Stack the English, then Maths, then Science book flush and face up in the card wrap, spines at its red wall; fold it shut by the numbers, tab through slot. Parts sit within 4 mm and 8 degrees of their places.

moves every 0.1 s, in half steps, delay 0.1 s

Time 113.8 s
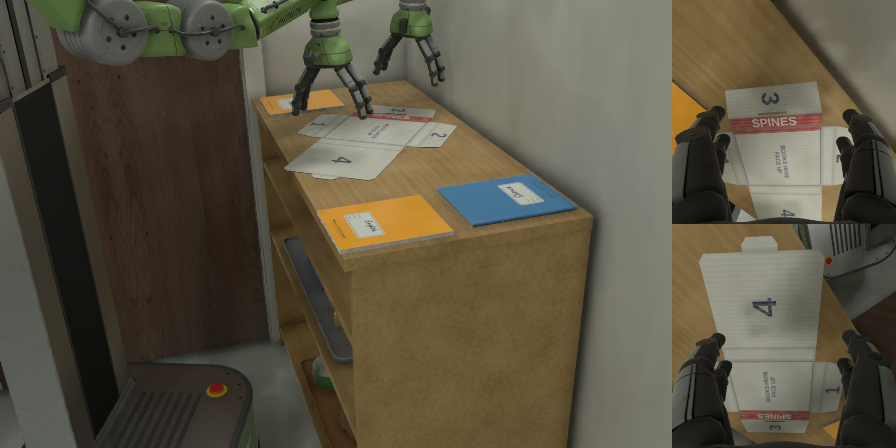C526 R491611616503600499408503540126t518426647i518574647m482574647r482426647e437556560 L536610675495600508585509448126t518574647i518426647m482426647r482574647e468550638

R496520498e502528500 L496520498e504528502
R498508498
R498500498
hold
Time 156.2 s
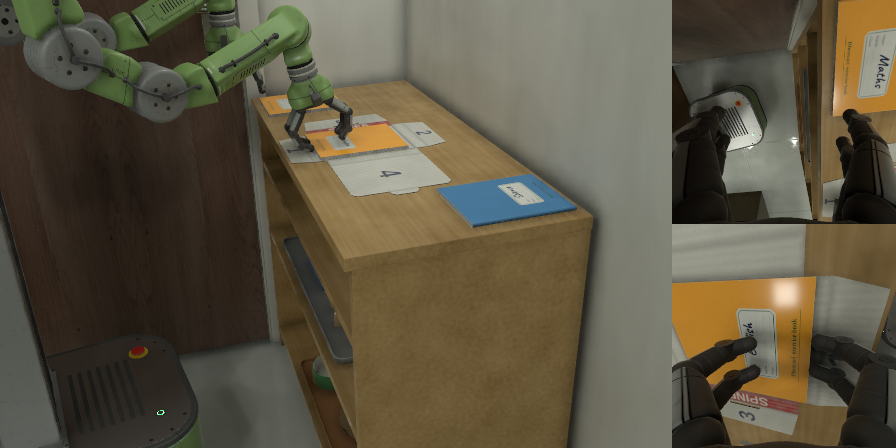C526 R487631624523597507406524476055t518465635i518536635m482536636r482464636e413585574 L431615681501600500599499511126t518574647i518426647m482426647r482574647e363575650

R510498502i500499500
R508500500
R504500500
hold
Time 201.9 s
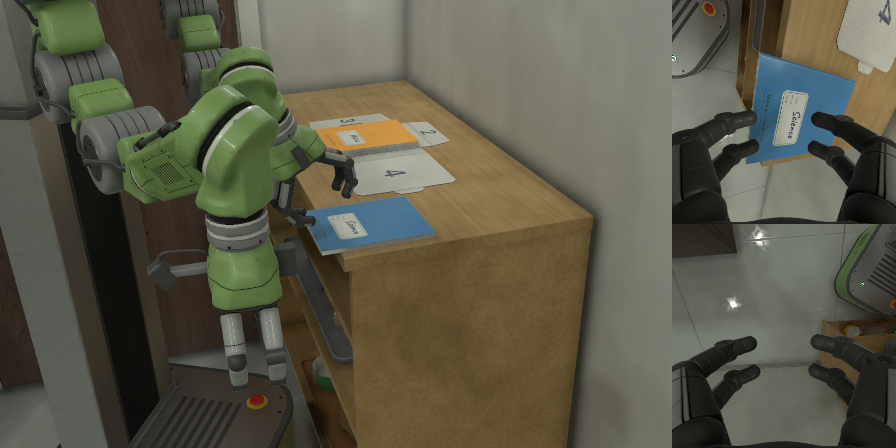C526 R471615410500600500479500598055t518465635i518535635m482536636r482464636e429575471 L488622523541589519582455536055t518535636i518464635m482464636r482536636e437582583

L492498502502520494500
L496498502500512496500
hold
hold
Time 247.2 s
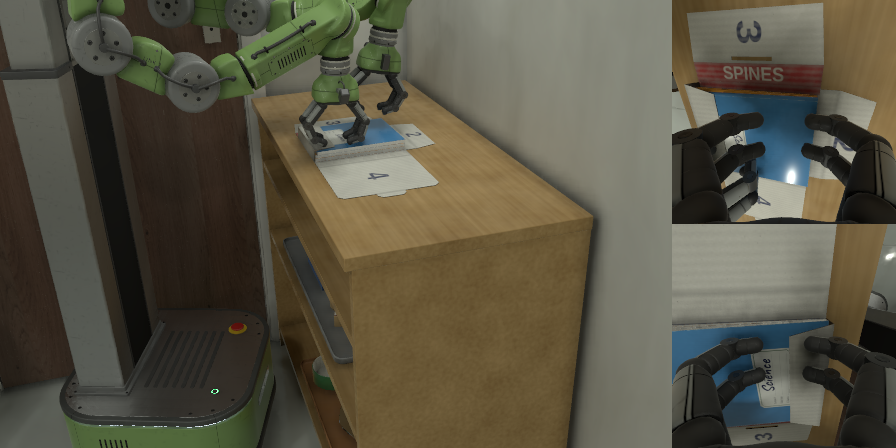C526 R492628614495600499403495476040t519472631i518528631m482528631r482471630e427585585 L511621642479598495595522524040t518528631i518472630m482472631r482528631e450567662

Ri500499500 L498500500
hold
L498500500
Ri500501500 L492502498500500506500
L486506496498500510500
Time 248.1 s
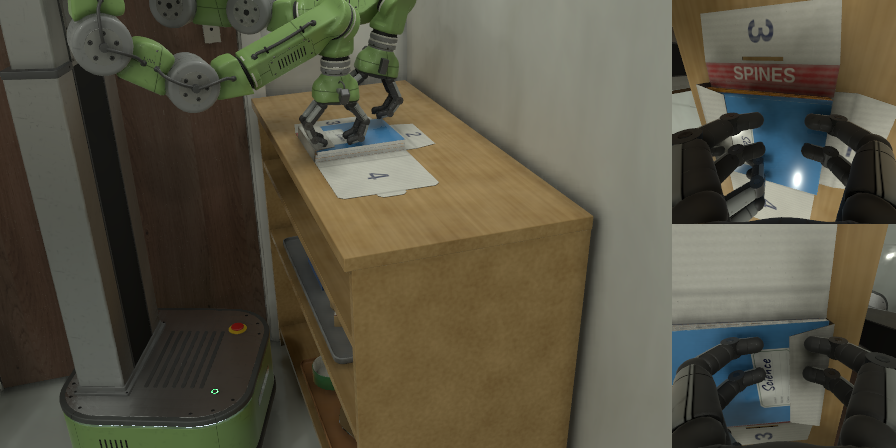C526 R492628614495600499403495476040t519472631i518528630m482528631r482472631e427585585 L508623641472596493593529523040t518528631i518472630m482472631r482528631e451566662

R494510498 L494512498494498492500
R494504498500500500500t500498501 L496508500489496482500
R496500498508500488500 L496504502489496482500
R496496498519500475500t500496500i500502500m500503500r500493502 L496502500492498488500
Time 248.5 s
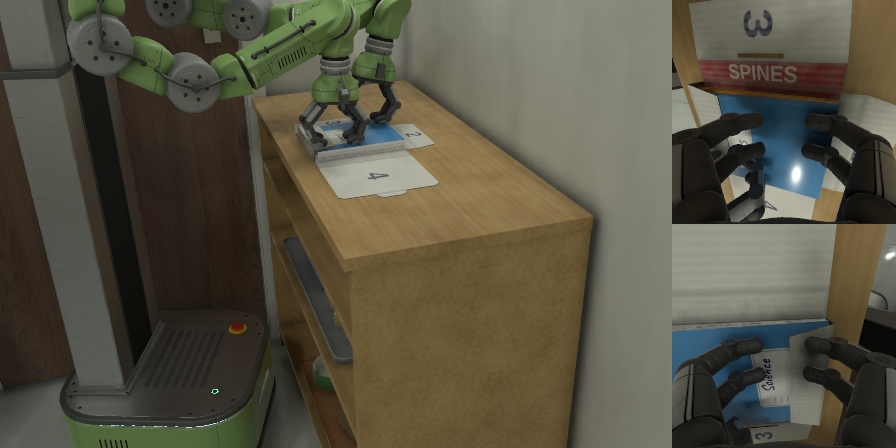C526 R492628614495600499403495476040t518472631i518528630m482528631r482471631e426585585 L507626641477597488594525524040t518528631i518472630m482472631r482528631e446571663

R498492498521498469500t500498499i500503500r500493501 L498500498496498494500
R500488498519498467500t500498499i500506501m500503500r500498498
R502488500517498467500t500498501i500507503m500503501r500501499
R502488502515500469500t500497503i500508506m500504504r500500502
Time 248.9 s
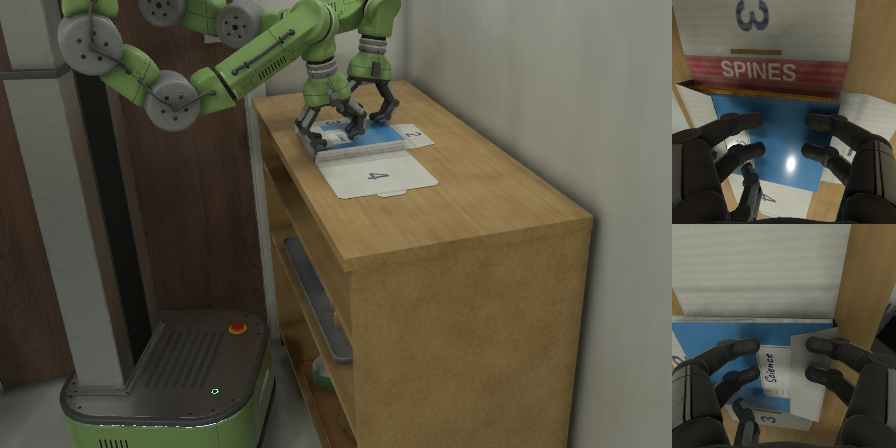C526 R493626614515598513405517476045t518469631i518530630m482531631r482465633e416592580 L507626640483597484595521524040t518528631i518472630m482472631r482528631e443574665

R502488502509500478500t500496504i500509507m500504504r500499503
R502492502504500488500t501498502i500507506
R504494502504500492500t501497505i500511509m500504505r500497505
R502494502t500499502i500507506m500501502r500499502
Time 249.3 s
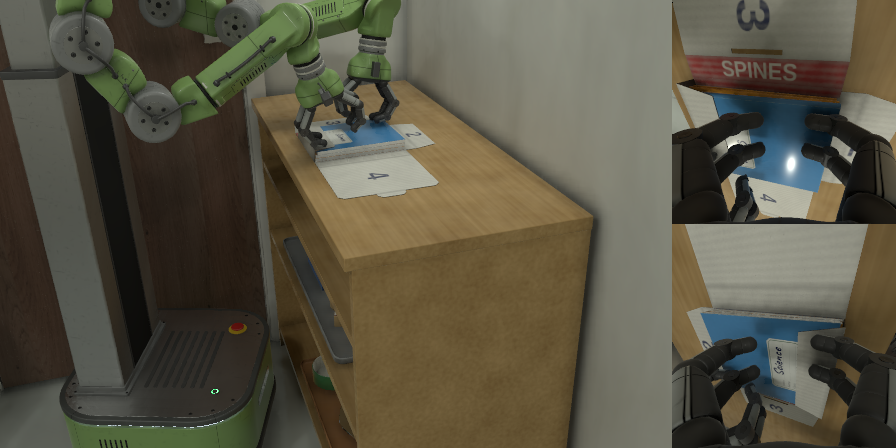C526 R494623614530593519409534477056t518465635i518537635m482536635r482464635e409595577 L507626640483597485595521524040t518528631i518472630m482472631r482528631e443574665

R502496500502500496500t500495507i500512510m500504507r500496507
R502498502502500496500t500498503i500508506m500501502r500499502
R502496502502500496500t500495507i500514510m500505508r500495507
R504500502502500496500t500499501i500510505m500501502r500499501
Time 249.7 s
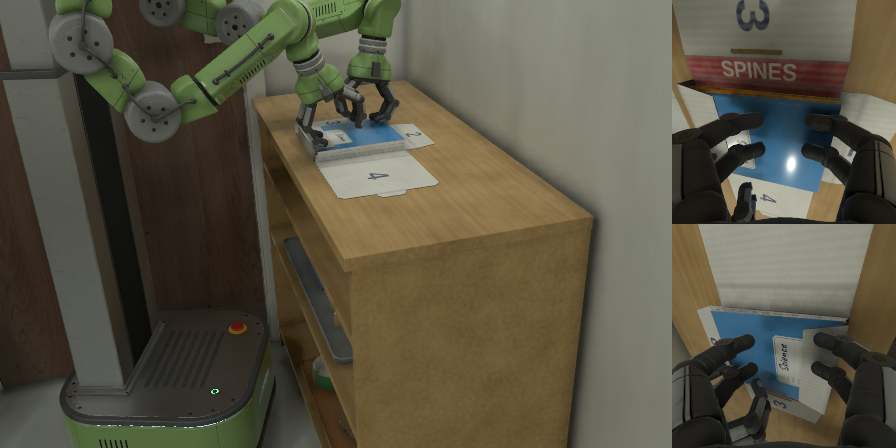C526 R495621614532593520410536477063t519461641i518540642m482540641r482460641e409595577 L507626640483597485595521524040t518528631i518472630m482472631r482528631e443574665

R504500502504500494500t500496504i500515506m500506505r500494505
R502502502t500498502i500510503m500501502r500499502
R502502502504500496500t500493503i500515502m500506503r500494503
R502504502t500497502i500511501m500501501r500499501
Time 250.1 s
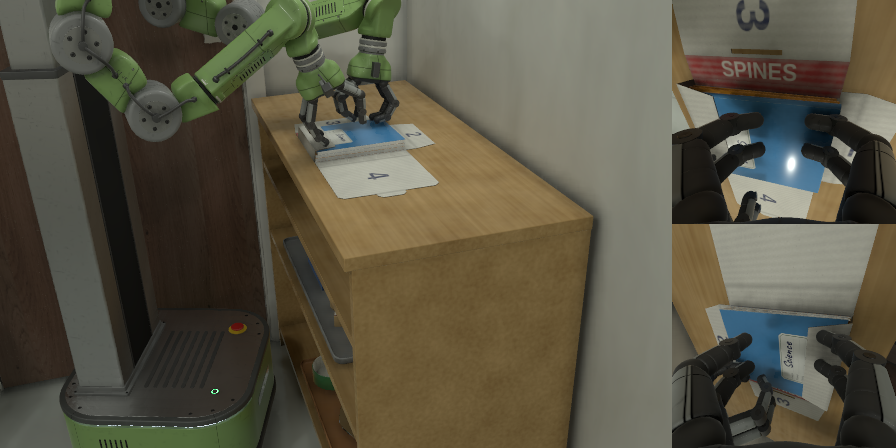C526 R496619614534592520410538477072t519457645i518545649m482545646r482455646e410595577 L507626640483597485595521524040t518528631i518472630m482472631r482528631e443574665

R504506502502500500500t500493501i500517499m500506501r500494501
R506508502502500504500t500496500m500504500r500496500
R506510502502500508500t500493500i500520497m500507500r500493500
R506512502504500510500t500497500i500517497m500504500r500496500
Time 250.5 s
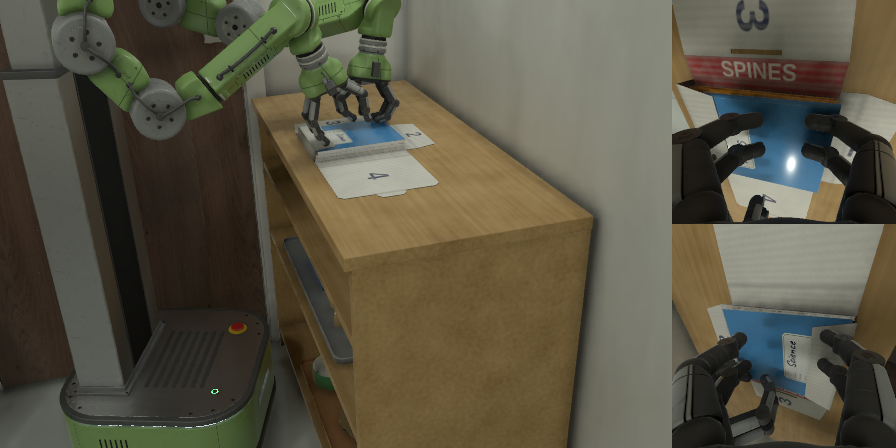C526 R497618615532593520410536476084t519450647i518550649m482550647r482450647e412594578 L507626640483597485595521524040t518528631i518472630m482472631r482528631e443574665

R506512502504500510500t500494500i500521495m500506500r500494500
R504512502502500508500t500498500i500518495m500502500r500498500
R504512502502500508500t500494500i500522494m500506500r500494500
R504512502502500508500t500498500i500517496m500502500r500498500
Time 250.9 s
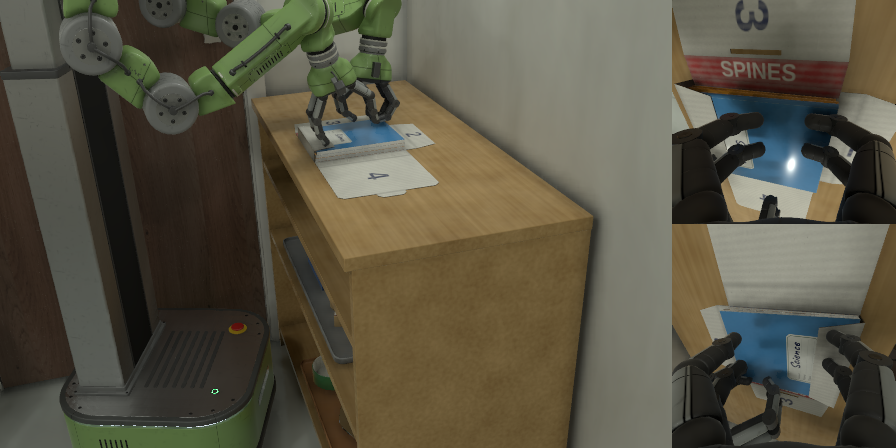C526 R499619615524595520407529476098t519444647i518558647m482555647r482445647e418592580 L507626640483597485595521524040t518528631i518472630m482472631r482528631e443574665

R504510502502500508500t500494500i500519496m500507500r500493500
R506508500502500508500t500498500i500510498m500502500r500498500
R506506500502500508500t500494500i500511497m500507500r500493500
R506504500502502508500t500497499i500504498m500503499r500497499
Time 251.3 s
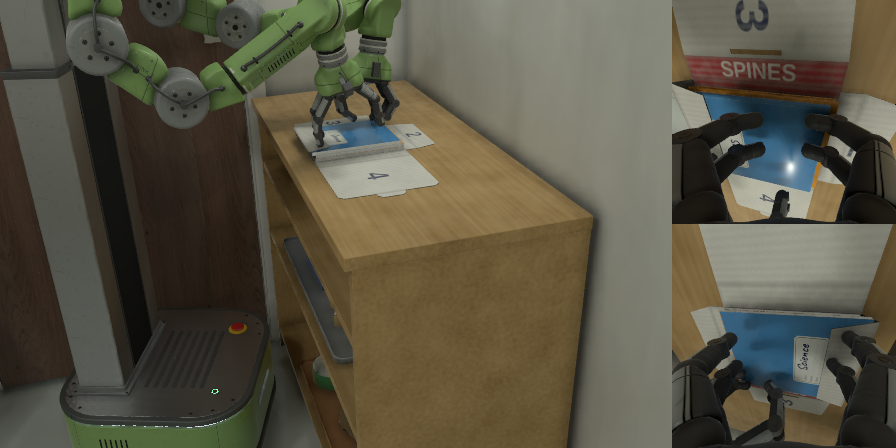C526 R500620616517597520405521475118t519439647i518573644m482561647r482439647e423590581 L507626641483597485595521524040t518528631i518472630m482472631r482528631e443574665

R506504502502500508500t500494500i500506499m500507500r500493500
R506504502502500510500i500502501
R506510500503500518500i500499502m500503500
R506516498507500524500t500499500i500495503
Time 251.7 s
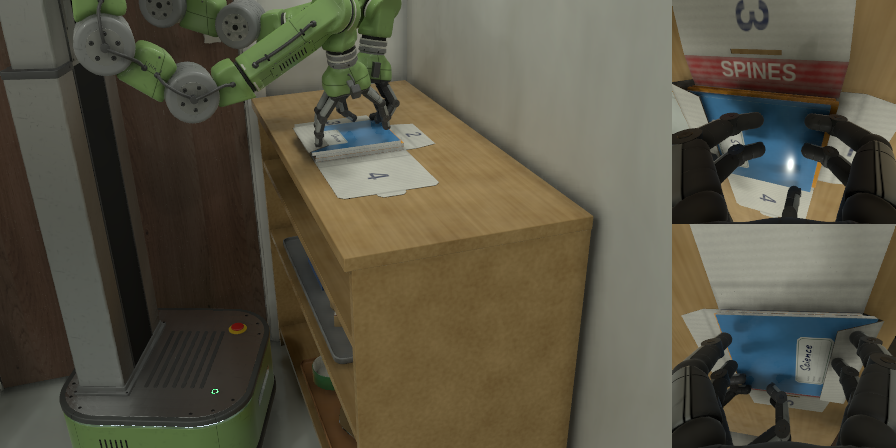C526 R502621616509598520404514476126t519433647i518580643m482568647r482432647e428588582 L507626640483597485595521524040t518528631i518472630m482472631r482528631e443574665

R504514498507500520500i500492503
R500508500506500512500i500491503
R498502500504500506500i500490503
Ri500490503
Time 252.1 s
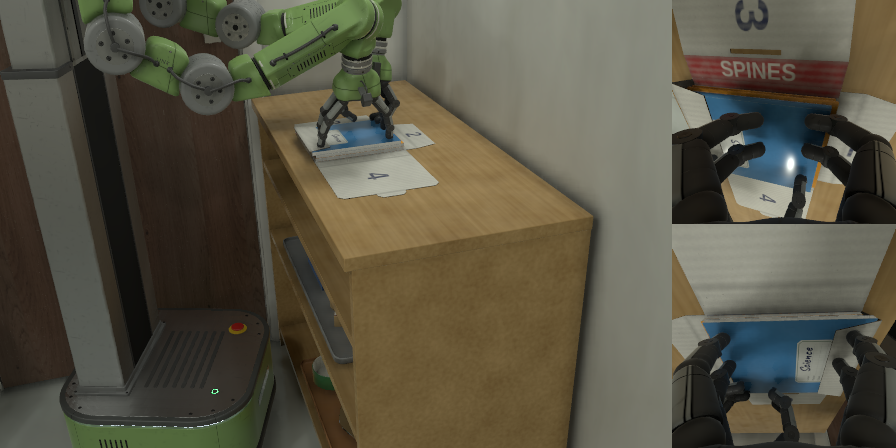C526 R503624616494597524403500476126t519431646i518575645m482568647r482432647e435585582 L507626640483597485595521524040t518528631i518472630m482472631r482528631e443574665

Ri500491502
Rt500502500i500491502
Ri500491502
Ri500491502
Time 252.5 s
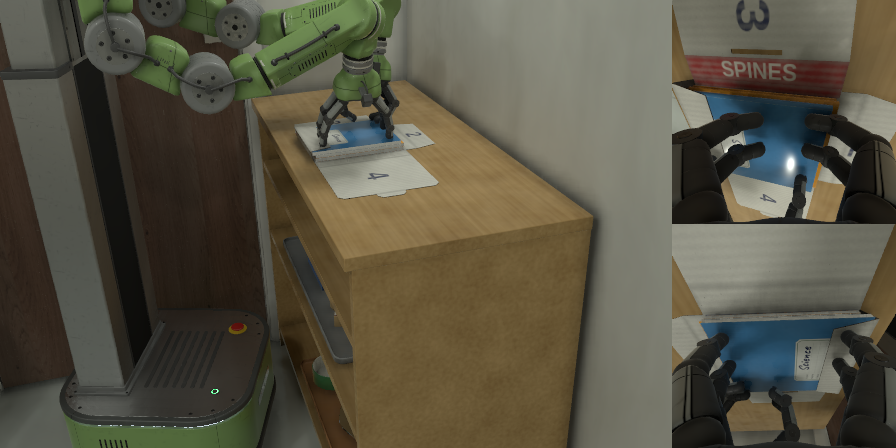C526 R503623616493597525403499476125t519431646i518571646m482568647r482432647e435585582 L507626640483597485595521524040t518528631i518472630m482472631r482528631e443574665

R498506500t500503501 L498496500t500495500i500505500m500505500r500495500
R500506502500498498500i500491502 L498488500
R500508502i500491503 L516486505502504498500i500505500m500505500r500495500
Ri500490503 L548488514506508494500t500498500i500504500m500503500r500497500
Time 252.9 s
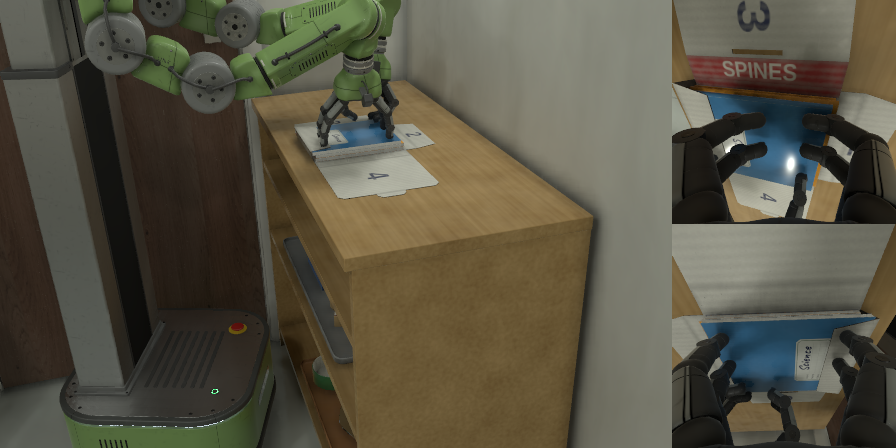C526 R503623616493597525403499476123t519431646i518570645m482568647r482432647e435584582 L507625640483597485595521524033t518524631i518475630m482475631r482524631e443574665

R500508500t499503501 L575492521510512492500t500498500
R502508500i500489503 L589498525512514490500t500501499m500503499r500498499
R504508502i500488504 L593500525512514490500t500499499i500504499m500505498r500495498
R502508502 L591502525510514488500t500501500i500501500m500501500r500499500
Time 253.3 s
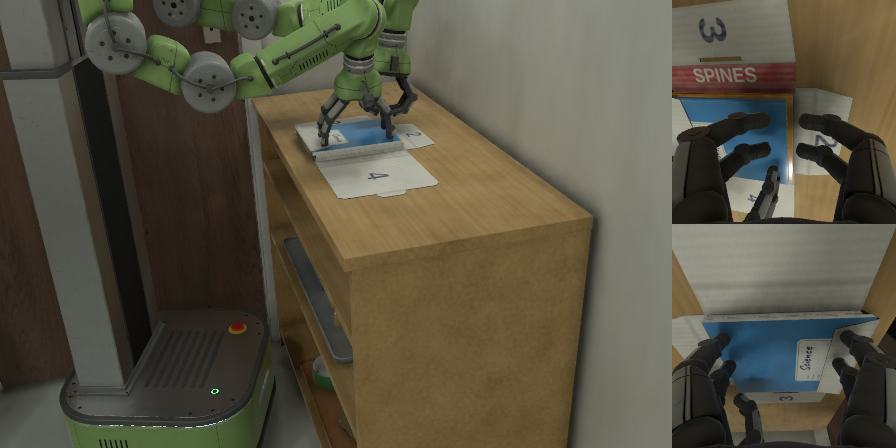C526 R503623616493597524403499476122t518432647i518571645m482568647r482432647e436584583 L521624645486599492597515518027t518522631i518479630m482478631r482521631e454569663

R502508502i500487504 L569504520508510490500t500499501i500499501m500499501r500501501
Ri500486504 L538512511504506492500i500498501m500498501
R502508502 L512512504t500499500
Rt501499501i500485504 L502506502
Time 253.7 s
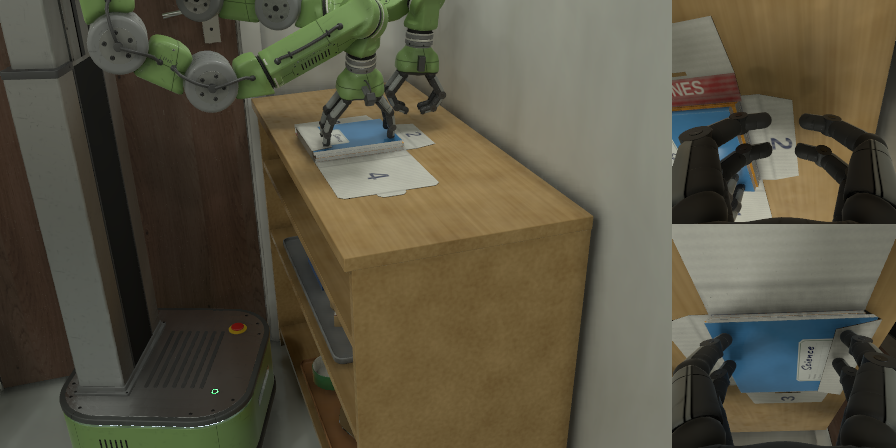C526 R504623616493597524403499476121t518434647i518571646m482568647r482432647e436584583 L536625649490600499599510511027t518522631i518479631m482480631r482520631e466565662

R500508502i500485504
R500510502t501499500i500485504
Rt501498499
hold
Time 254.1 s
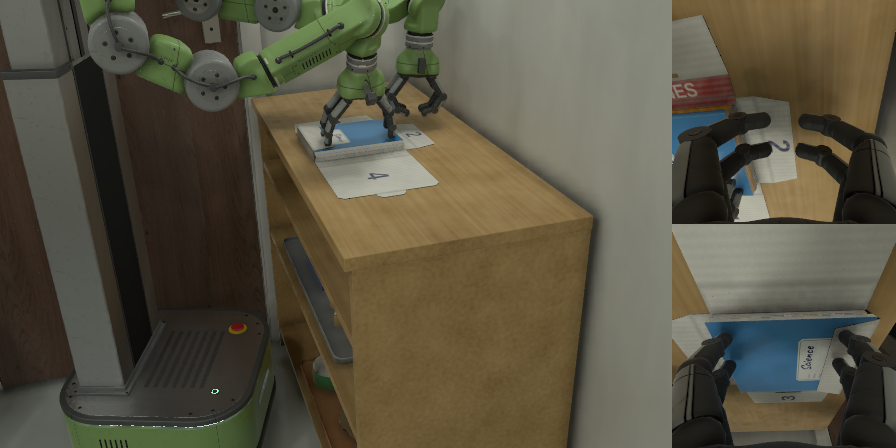C526 R505623617493597524403499475120t518434648i518569646m482568647r482432647e437584583 L536626649492600499599508510027t518521631i518479631m482479631r482521631e465566662

Rt500498499i500485503
hold
Ri500484503
Rt500499500
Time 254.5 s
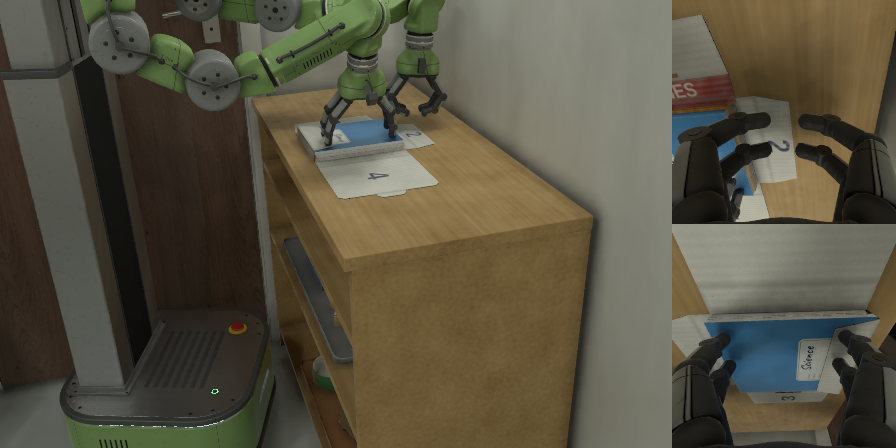C526 R505623617493597524403499475121t518432647i518569646m482568647r482432647e437584583 L536626649492600499599508511027t518521631i518479631m482479631r482521631e465566662

hold
hold
hold
hold
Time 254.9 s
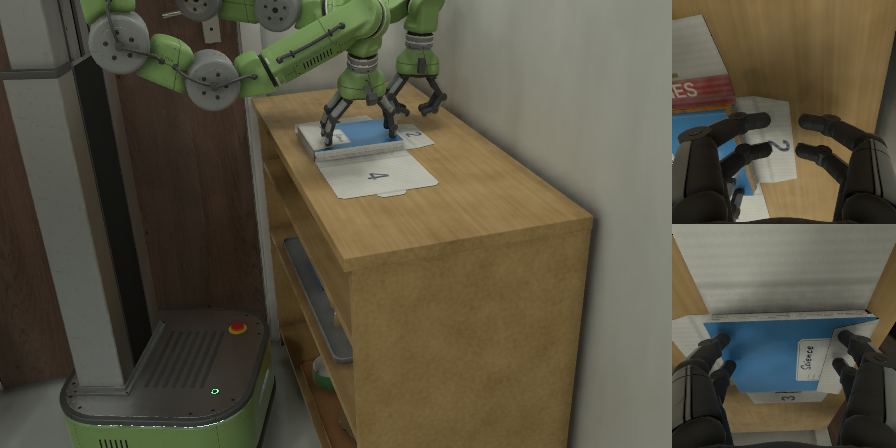C526 R505623617493597524403499475121t518432647i518568646m482568647r482432647e437584583 L536626649492600499599508511027t518521631i518479631m482479631r482521631e465566662

Ri500484504
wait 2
L500512500502500502500
L500524500
L500530500
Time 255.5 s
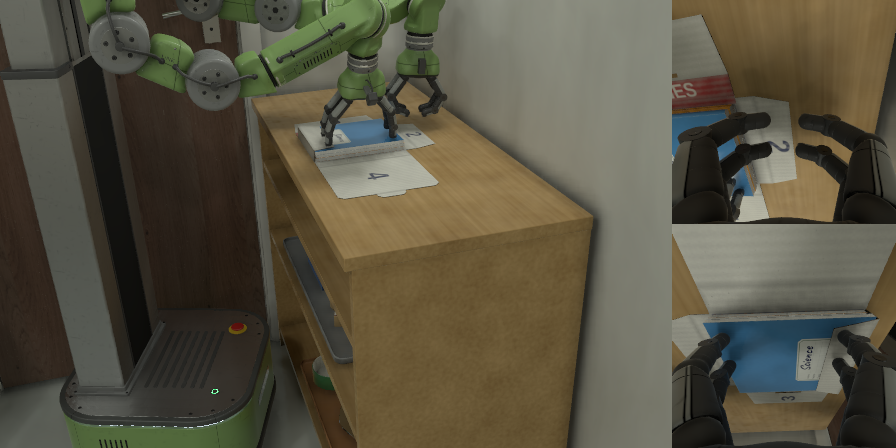C526 R505623617492597524403499475121t518431646i518568646m482568647r482432647e438583583 L536627649491600499599509511027t518521631i518479631m482479631r482521631e466566662

L498530500500502500500
L496526502
L496518500500498498500
L494510500500500498500
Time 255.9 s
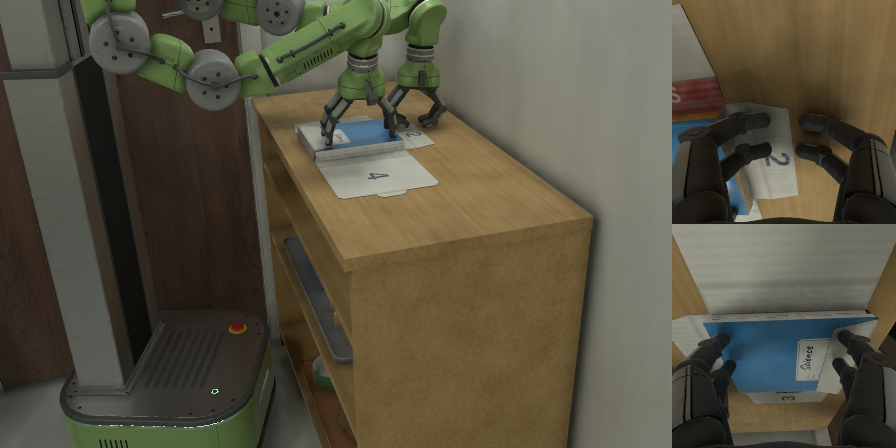C526 R505623617492597524403499475121t518431646i518568646m482568647r482432647e438583583 L536633649491600500599509510027t518521631i518479631m482479631r482521631e466568662

Rt501500500 L492504500500506500500
L492502500500510500500
L492502500500510502500
Rt500501500 L494502500500508504500
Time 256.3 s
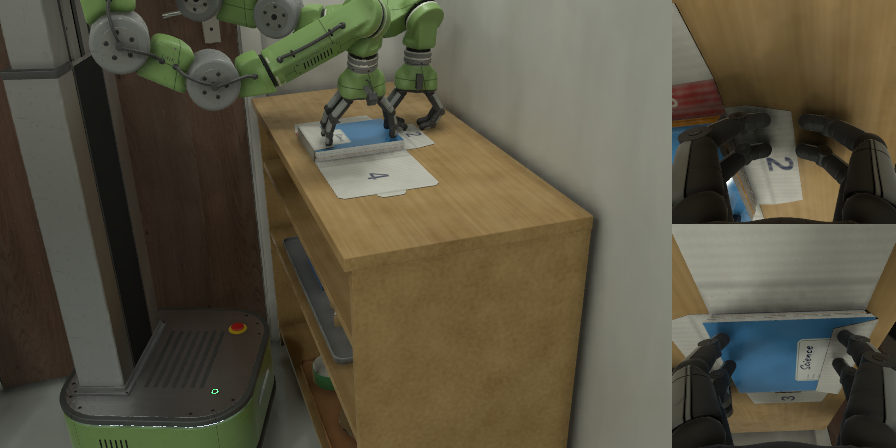C526 R505623617492597524403498475121t519431646i518568647m482568647r482432647e438583583 L535634649492600500599508507026t518521630i518479631m482479631r482521630e464569662

L494502500500506510500
L496500500499504516500
L498498500497502518500
L498496500491502518500r500497500
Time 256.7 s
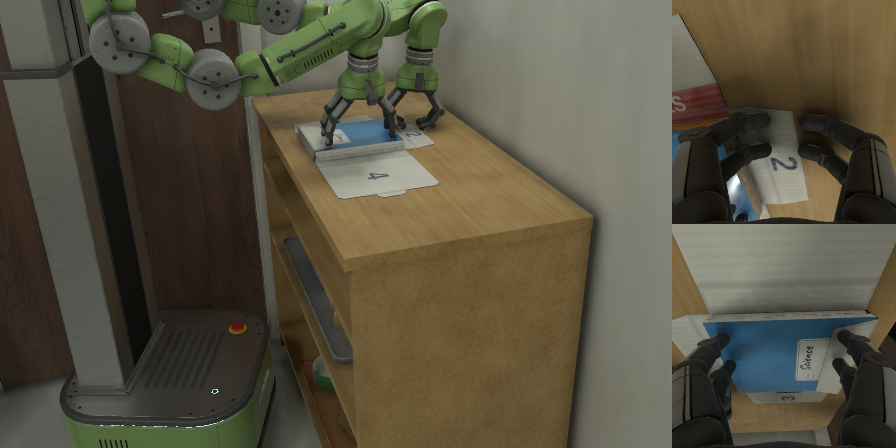C526 R505623617492597524403498475121t519431646i518568647m482568647r482432647e438583583 L534634649486599500599514502027t518521630i518479631m482479631r482523631e467566662

Rt500501501 L496494500484502513500
L496494500478500505500r500496499
Rt500501501 L496494500476500499500r500495499
Ri500484504 L494494500474498495500r500494498
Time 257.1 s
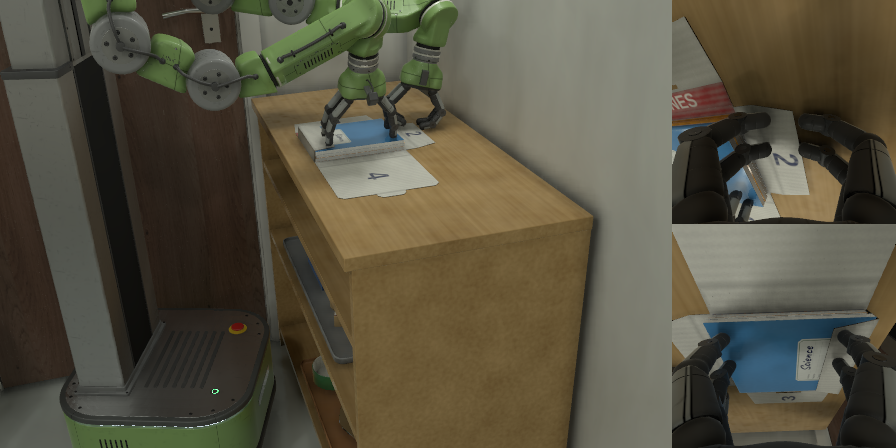C526 R505623617492597524403499475121t518432647i518568647m482568647r482432647e437583583 L534633649477597490597523500027t518521630i518479631m482479631r482524632e472563664

L494496500472496495500
Re494510498 L496496500474492495500r500499500e485512525
R498510500t500502501 L496496500476486499500r500502500
L496496496482478503500
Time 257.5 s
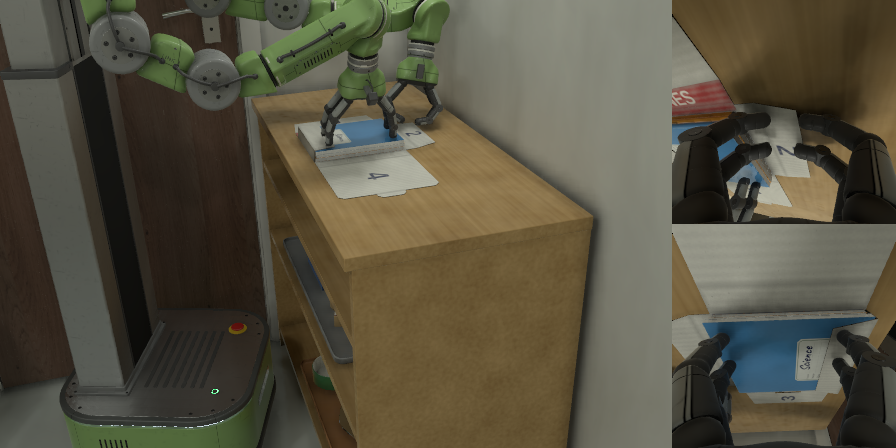C526 R505623617492597524403498475121t518431647i518567647m482568647r482432647e438583583 L533632648481594471598519499027t518521631i518479631m482479631r482519630e469566669

Ri500485504 L496496494488472508500
Rt500503500 L494496494494468514500
L494496492499464518500
L496500490517460523500t500496499
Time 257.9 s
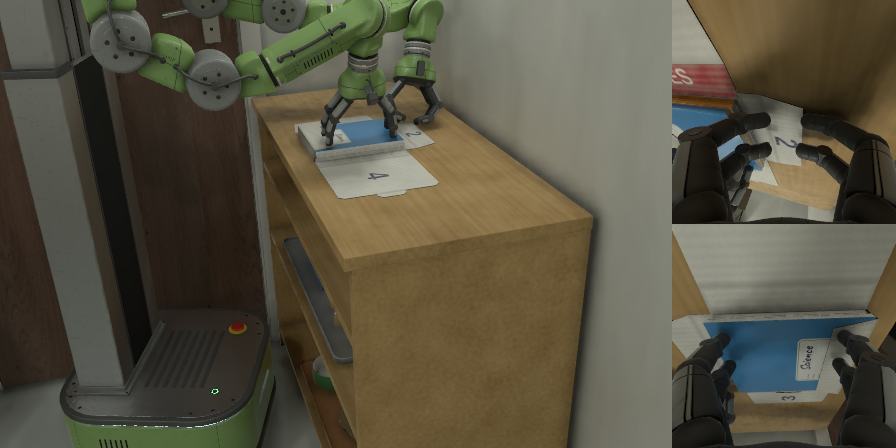C526 R505623617492597524403499475120t518432647i518568647m482568647r482432647e438584583 L533631647484590459596525516030t518525632i518479631m482479631r482521630e467568672

Ri500485503 L496506488537464525500t500494498
Rt501502500 L492506488551486524500t501492498
Rt501501500i500484503 L486502490551510520500t501491498
L482490493530524513500t500491497
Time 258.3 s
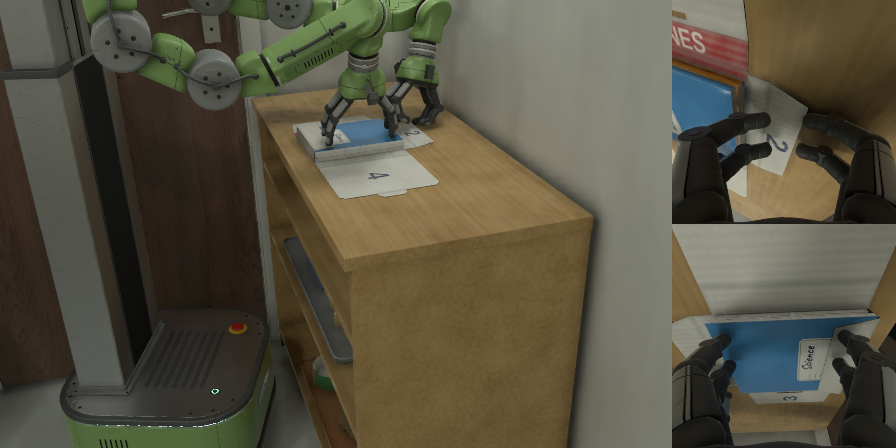C526 R505623617492597524403499475120t518433646i518568647m482568647r482432647e438584583 L533631647477594476585532542031t518526632i518479631m482479631r482521630e471564667

L480484497508528508500t500491497
L482488497498518504500t500490497
Rt501500501 Lt500491497
Lt500492497
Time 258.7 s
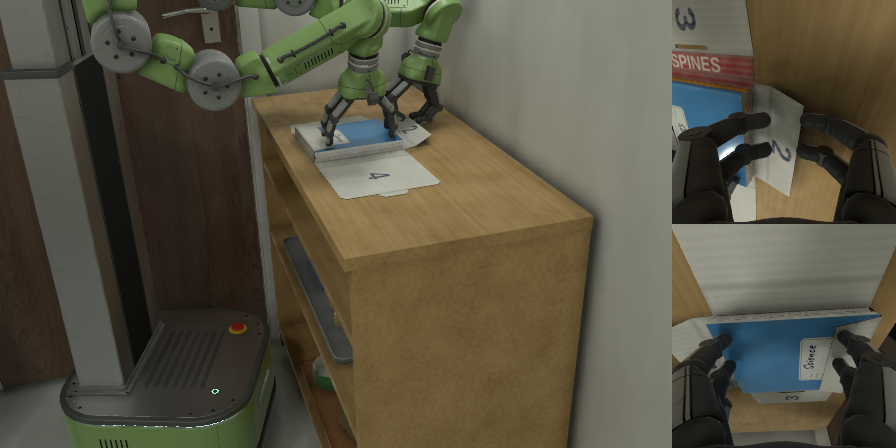C526 R505623617492597524403499475119t518433646i518568647m482568647r482432647e437584583 L531629647470595492590531531028t519523631i518479631m482479631r482522630e475558662

Rt501499500 Lt500492497
hold
hold
Rt501499500
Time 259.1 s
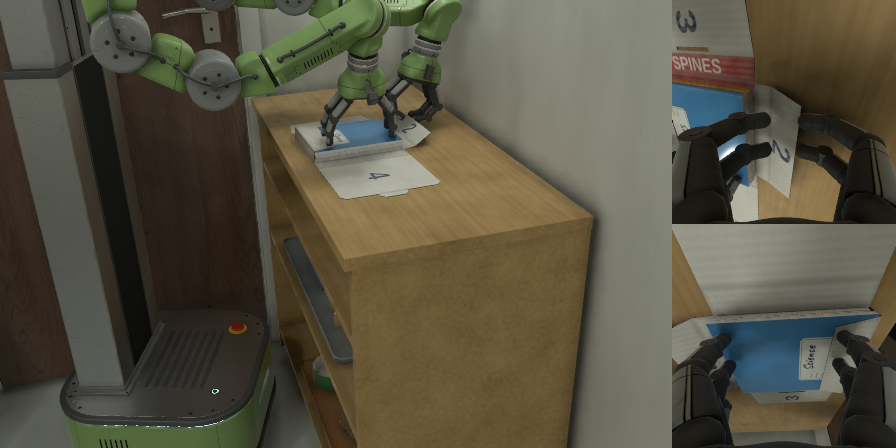C526 R505623617492597524403499475119t518433647i518567647m482568647r482432647e438584583 L531628647470595492590531531025t519520630i518479631m482479631r482521630e475557662

hold
Rt501499500i500486503 L490504496500500502500
Rt501499500 L490504498500504502500t499494500
Rt501499500 L492504500498510500500t499495500
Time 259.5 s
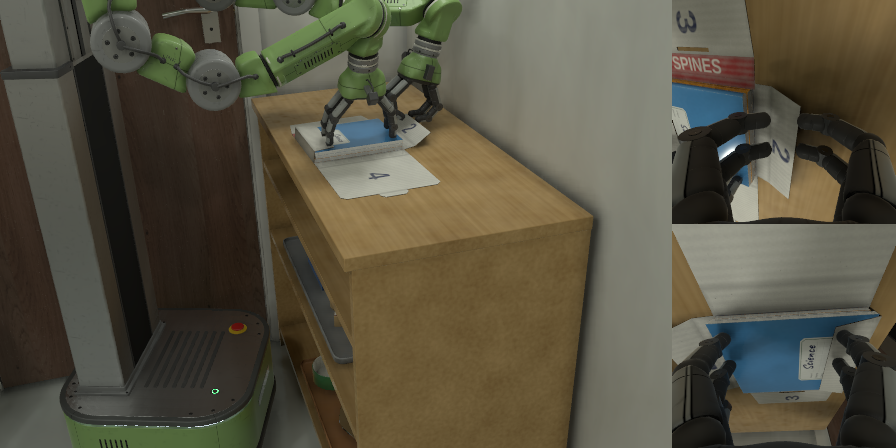C526 R505623617492597524403499475119t519432647i518567647m482568647r482432647e438584583 L531628647469595492590532530025t519520629i518479631m482479631r482521630e475557662

L494504502494518498500
Ri500487503 L496506502486524496500
L498506504478526491500t500497500
L498508504470522487500t500498500
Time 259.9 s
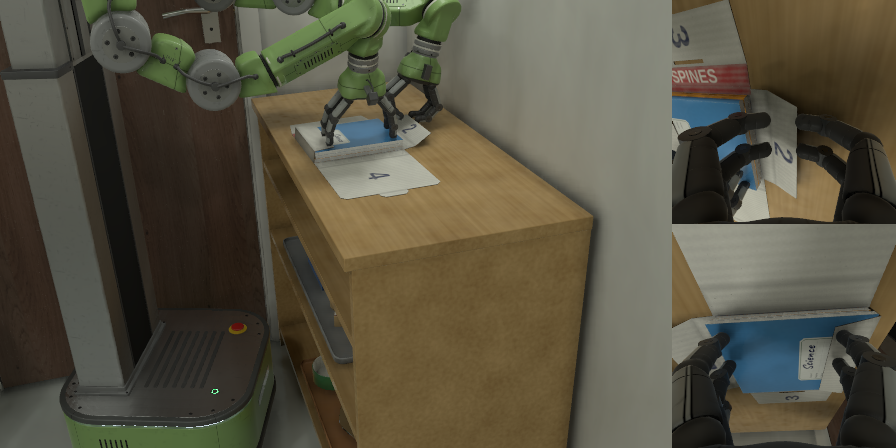C526 R505623617492597524403498475120t519431647i518567647m482568647r482432647e438584583 L531629648470595491594531518023t518518630i518479631m482479631r482522630e474558663

R498510498502500496500i500488503 L498508502465514485500t500500501
L496508500464502487500t500502501r500498500
L496506498468492493500r500497500
L494504496474482499500t500503500r500497499
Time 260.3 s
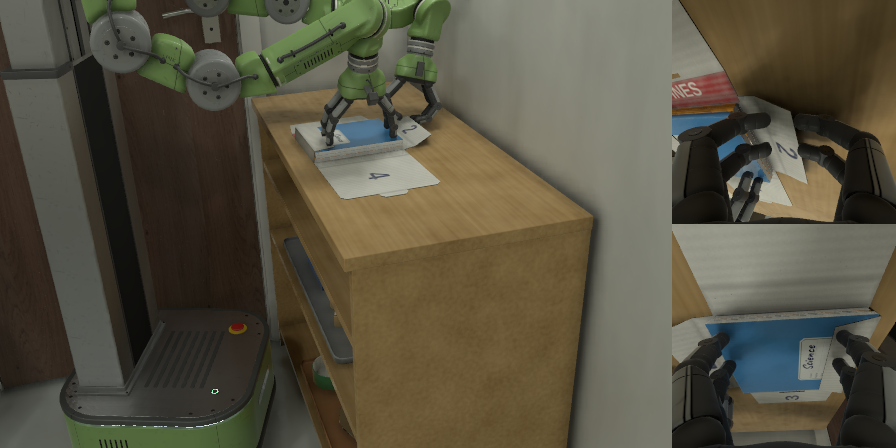C526 R505623617492597524403499475120t519431647i518567647m482568647r482432647e438584583 L532630648478593471597523502022t518517630i518479631m482479631r482523631e469564669

Rt500501500i500489503 L494502494482474505500t500503500r500496499
L494498492488468510500
Rt499501500 L494498490492466514500r500496499
Ri500489503 L494498492494466514500e490528506
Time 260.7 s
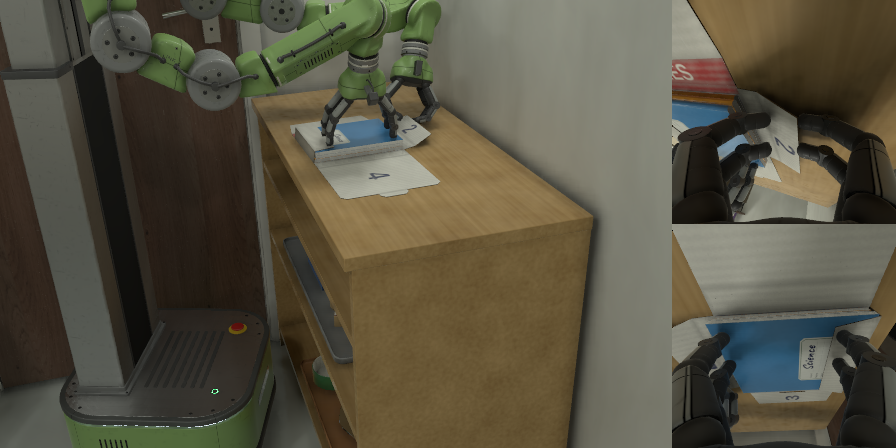C526 R505623617492597524403499475120t519432646i518567647m482568647r482432647e438584583 L531631647483587455595527516026t518521631i518479631m482479631r482523631e465569673

Re490504498 L494498492494470514500r500496499e488542506
L494498492496474512500
Rt500501501 L496500494498484508500
Ri500490503
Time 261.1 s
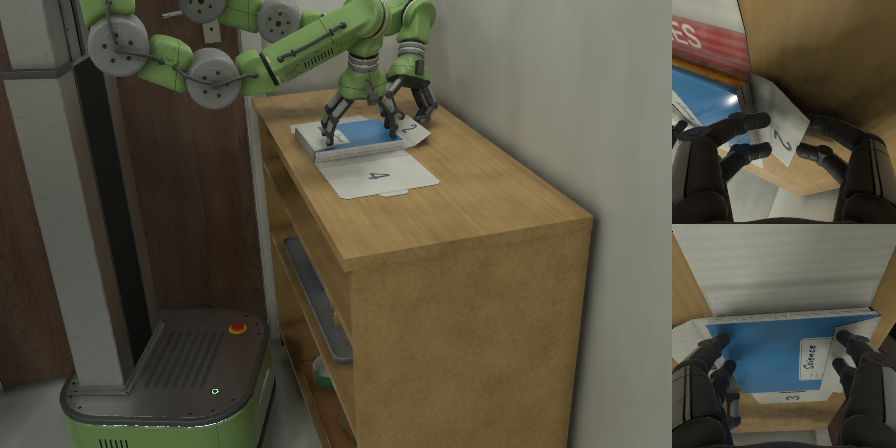C526 R505623617492597524403498475120t518432646i518567647m482568647r482432647e438583583 L531630645486584447586537535026t518521630i518479631m482479631r482522631e462575674

Lr500496499
R496510500
Lt501501501r500497499
Lr500497499
L496502498500498502500r500497498
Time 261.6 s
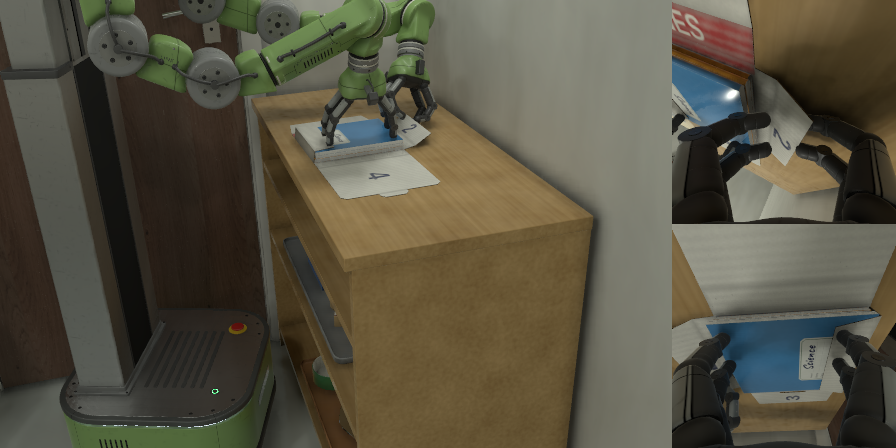C526 R505623617492597524403499475120t518432647i518567647m482568647r482432647e437583583 L531630645486584447585538538026t518521630i518479631m482479631r482521631e462576674

R496512498504500496500 L496502494504488508500
R494514498504500494500i500491503 L498504492513480514500
R494514498504500494500 L498506492533484517500r500498499
R494514500i500491503e486514496 L496508494551494518500e529480459
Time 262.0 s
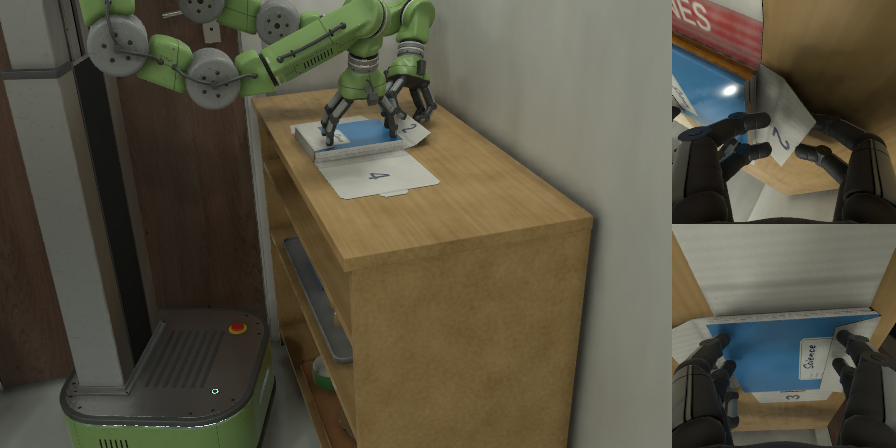C526 R505623617493597525403499475119t518432647i518567647m482568647r482432647e437583583 L531629644486585449579540546027t519522631i518479631m482479631r482520630e462576673

R492512500504496490500t500500499i500491502 L494508496555510516500t500499499
R490510502506494486500i500491502 L490504498549524516500r500499502
R488506500507494480500 L488496500534536511500t500498498
R488504498509498476500 L486490502516542507500r500501501
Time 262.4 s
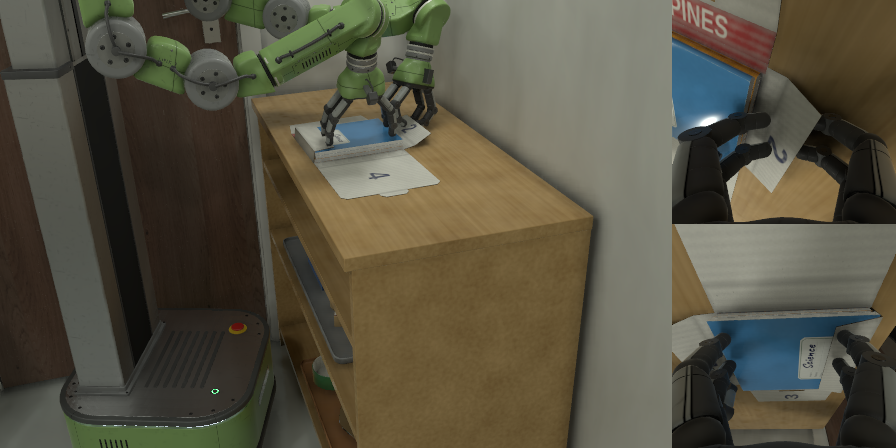C526 R505623617494597525404501473120t518432647i518568647m482568647r482432647e436583583 L530632645474595483578531555027t519522631i518479631m482479631r482519629e469569664

R488502496509500472500 L486486503500538502500t500498499
R486502496509500472500 L488482506488530500500
R486502496509500470500i500493503 L488482508488522496500r500501501
R488504498511500470500 L484480507494514492500t499498499r500501500
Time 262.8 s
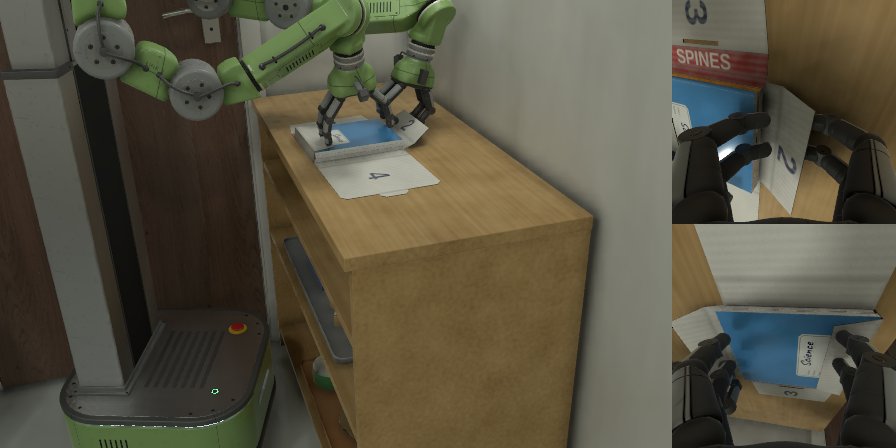C526 R503620617507595529405516472118t518432646i518566647m482568647r482432647e429588581 L527629645469595493589531533027t519522631i518479631m482479631r482520630e470564662

R488504496511500472500i500495502 L480478501500508490500
R488506496509498476500i500495502 L478480495502502488500
R492508498509500478500i500497502 L478482493502500490500t500499499
R494510498507500482500i500498501 L474484493502500492500
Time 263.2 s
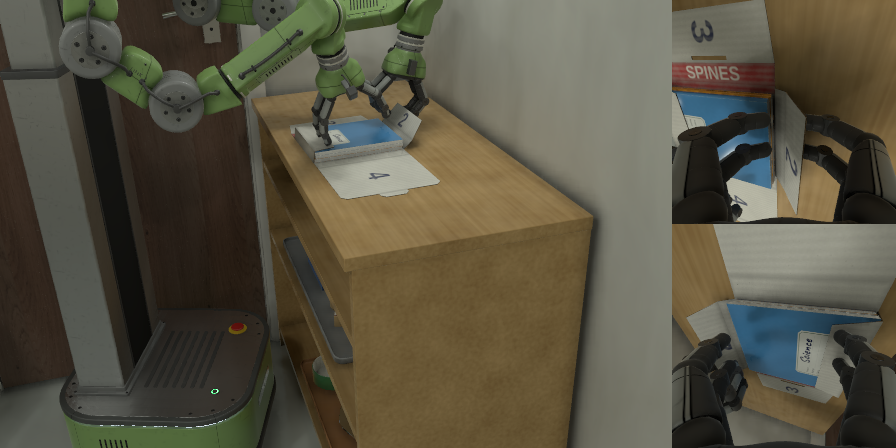C526 R501618616521592533409531473116t518432646i518564647m482568647r482432647e420592578 L524625646476597493593525526026t518521630i518479631m482479631r482521631e463566663

Ri500499501 L472488491502500494500
Ri500500501 L468492491502500496500
Ri500501501 L464494489
Ri500502500 L464496489t501500500
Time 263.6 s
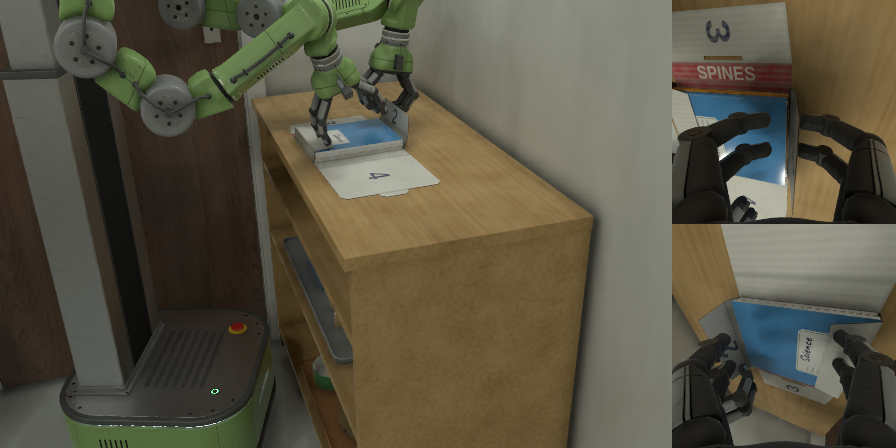C526 R501617616526590534410536473116t518432646i518564648m482568647r482432647e417593578 L517622644482598495594519527026t518520630i518479631m482479631r482521631e453569662

Ri500502500 L468500491500500504500
Ri500503500 L472502491498500508500
Ri500504500 L476506493498500512500t500499500
Ri500504500 L480510493496500514500e504486500
